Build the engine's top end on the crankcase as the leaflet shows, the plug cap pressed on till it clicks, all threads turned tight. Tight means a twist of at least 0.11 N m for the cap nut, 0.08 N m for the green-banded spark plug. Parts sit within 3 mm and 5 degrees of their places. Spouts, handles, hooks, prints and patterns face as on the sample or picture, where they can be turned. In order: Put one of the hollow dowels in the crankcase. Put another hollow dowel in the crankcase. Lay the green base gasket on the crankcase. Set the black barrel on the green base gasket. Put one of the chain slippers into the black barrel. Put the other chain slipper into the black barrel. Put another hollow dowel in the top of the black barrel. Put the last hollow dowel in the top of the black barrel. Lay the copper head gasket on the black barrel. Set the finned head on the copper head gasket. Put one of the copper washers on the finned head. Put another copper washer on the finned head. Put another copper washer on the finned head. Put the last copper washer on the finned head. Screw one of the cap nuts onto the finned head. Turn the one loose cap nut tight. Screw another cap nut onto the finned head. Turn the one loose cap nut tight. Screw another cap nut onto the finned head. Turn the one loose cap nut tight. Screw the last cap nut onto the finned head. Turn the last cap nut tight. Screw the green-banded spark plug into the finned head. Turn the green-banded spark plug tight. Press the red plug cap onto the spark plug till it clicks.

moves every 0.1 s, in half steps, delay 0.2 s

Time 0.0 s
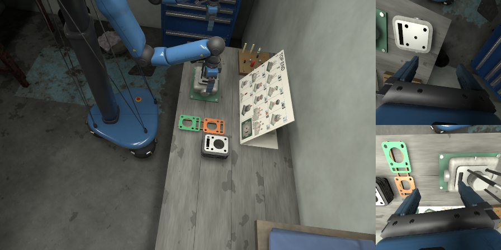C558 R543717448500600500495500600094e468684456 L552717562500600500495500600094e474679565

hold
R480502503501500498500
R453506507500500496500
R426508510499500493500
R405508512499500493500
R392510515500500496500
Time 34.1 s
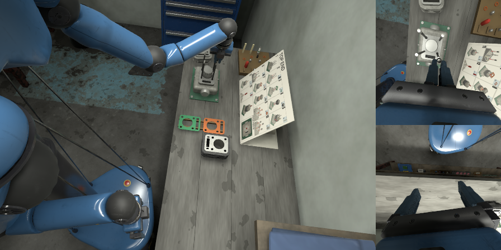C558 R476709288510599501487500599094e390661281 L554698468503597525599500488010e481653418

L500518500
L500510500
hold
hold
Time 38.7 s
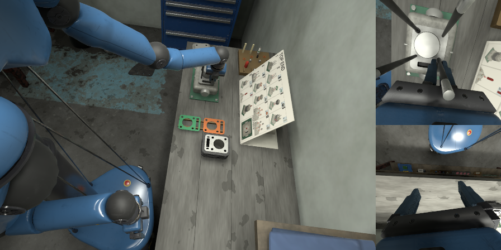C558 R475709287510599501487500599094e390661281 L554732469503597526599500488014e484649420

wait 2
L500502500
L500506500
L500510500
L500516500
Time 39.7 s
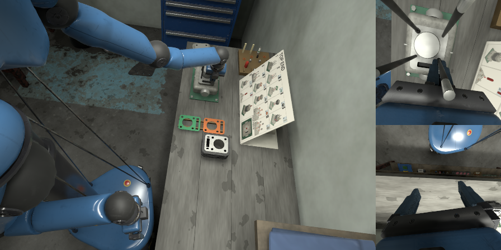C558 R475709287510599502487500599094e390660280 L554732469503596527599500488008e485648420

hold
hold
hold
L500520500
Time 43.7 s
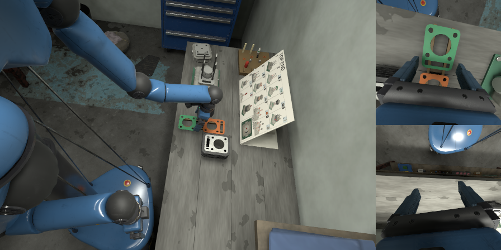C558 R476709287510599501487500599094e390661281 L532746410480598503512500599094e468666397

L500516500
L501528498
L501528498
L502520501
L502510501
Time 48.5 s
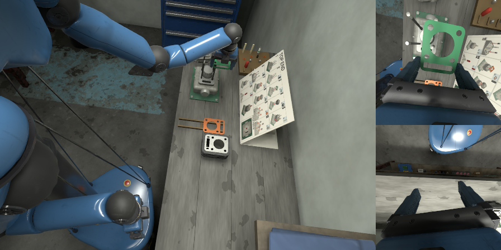C558 R476709288510599501487500599094e390661281 L558700461503598521599500488086e484651417

L446506525497500501500
L446508525
L463516519
L485522508
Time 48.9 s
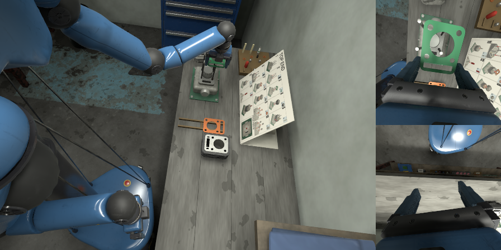C558 R476709287510599501487500599094e390661281 L551701465503598520599500488086e479655418

L497520501
L503516499
hold
L500502500
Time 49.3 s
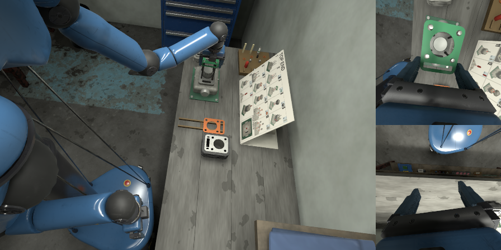C558 R475709288510599501487500599094e390661281 L546705468502598520599500488086e475657418

hold
hold
L498520499
L500542500
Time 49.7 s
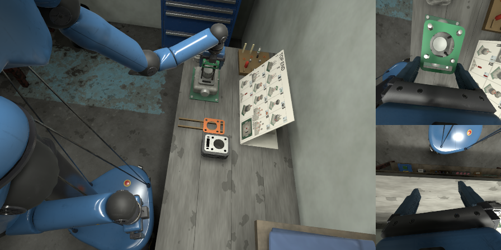C558 R476709287510599501487500599094e390661281 L546707468502598520599500488086e475657418

L500550500
L500550500
L497552501
L497550501501502498500
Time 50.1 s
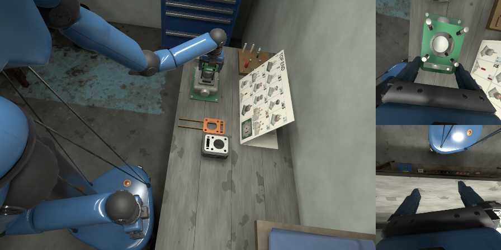C558 R476709287510599501487500599094e390661281 L546714468502598520599500488086e475658418

L500550500
L500550500
L500542500
L500532500
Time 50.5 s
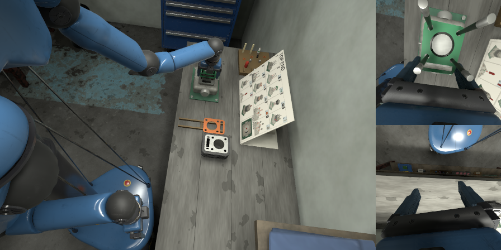C558 R475709288510599501487500599094e390661281 L546726468503598520599500487086e475657418

L500522500
L500516500
L500514500
L498514499
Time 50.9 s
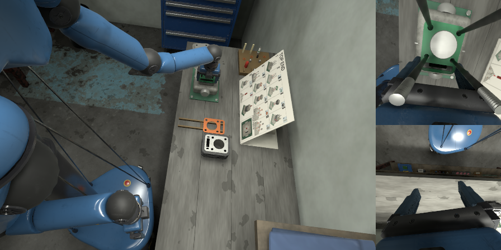C558 R476709288510599501487500599094e390661281 L546734468503598520599500487086e476656419

hold
hold
hold
L498506499499500502510
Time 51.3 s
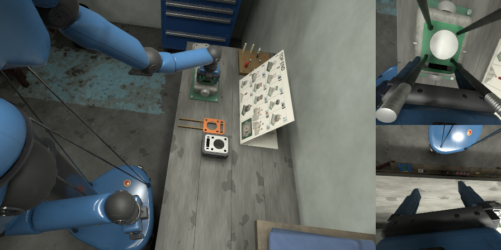C558 R475709287510599501487500599094e390660280 L546735468504598521599499487086e477655419

L498504499
L498502499
hold
hold
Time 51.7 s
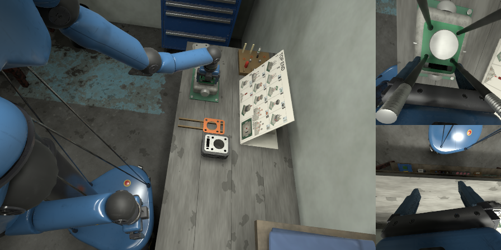C558 R475709287510599501487500599094e390661281 L546735468504598520599499487086e477656419

hold
L500498500
hold
hold
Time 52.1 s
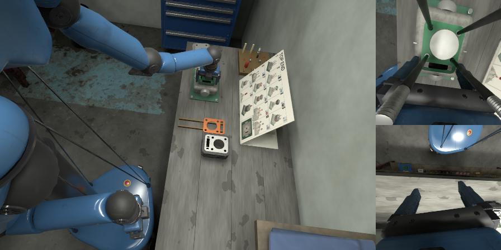C558 R476709288510599501487500599094e390661281 L546736468503598520599500487094e477656419

L500484484500500500476
L498470462
L495474434496500500500
L496484410493500501500
L498494397492498502500
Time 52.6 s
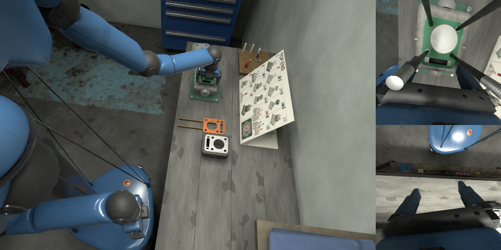C558 R476709288510599501487500599094e390661281 L546732464503598520599500487089e474658416

L499498395492498502500
L498502397493500501500
L498504397493500501500
L498502397493500501500
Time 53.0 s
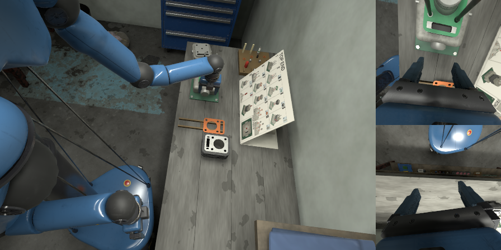C558 R475709287510599501487500599094e390661280 L545730443502599515599500488070e469664407

L498500397493500501500
L498498397493500501500
L498498397493500501500
L501498396493500501500
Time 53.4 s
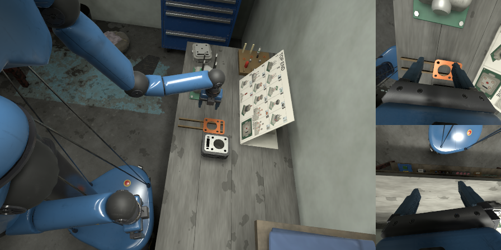C558 R476709288510599501487500599094e390661280 L544731420502599510599500488070e465667399

L498500397493500501500
L499500400493500501500
L498502406493500501500
L499506425495500502500
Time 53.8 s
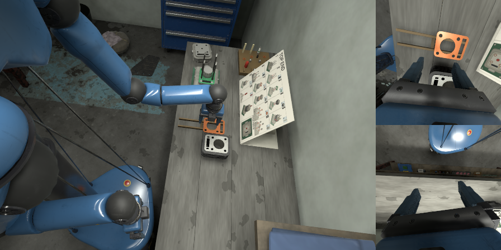C558 R476709287510599501487500599094e390661280 L544730397501600506599500488070e463668392

L500508445495500502500
L501508464
L501506478496500500500
L500504487
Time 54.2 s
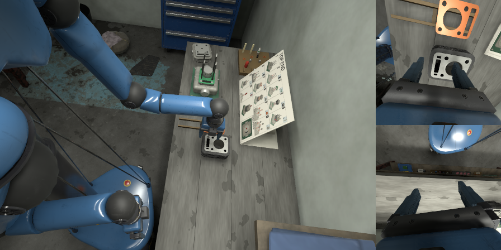C558 R475709287510599501487500599094e390661280 L543731380500600502599500488070e464668387

L499504493
L498502495
hold
hold
